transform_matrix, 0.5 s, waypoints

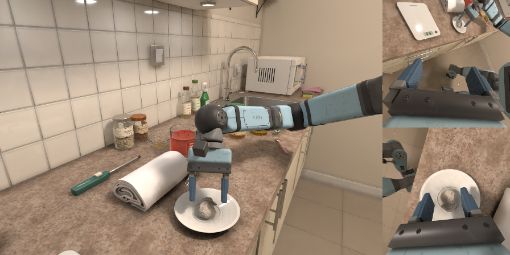R 502 -397 56, 15 51 -85, 96 -29 0, 58. L 630 80 257, -9 -81 -58, -92 -15 36, 94. Camera 628 1 372, -20 -92 -35, -98 21 0
right matrix: 0.244 0.957 0.155 0.502 0.812 -0.289 0.507 -0.397 0.530 0.002 -0.848 0.056; gripper: 0.058
left matrix: 0.375 -0.922 -0.092 0.630 -0.569 -0.151 -0.809 0.080 0.732 0.356 -0.581 0.257; gripper: 0.094

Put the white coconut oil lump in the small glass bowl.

right matrix: 0.244 0.957 0.157 0.504 0.812 -0.290 0.507 -0.390 0.531 0.003 -0.848 0.032
left matrix: 0.375 -0.922 -0.092 0.630 -0.568 -0.151 -0.809 0.080 0.732 0.356 -0.581 0.257
